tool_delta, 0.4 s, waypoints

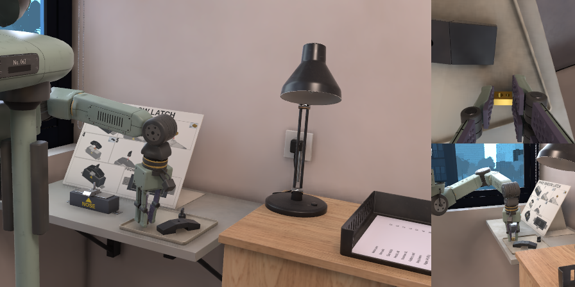R -150 514 1424, -11 98 14, -77 0 -64, 20. Camera 1347, 1 21 98, 100 -6 0

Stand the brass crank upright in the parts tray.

R494499496500538507494
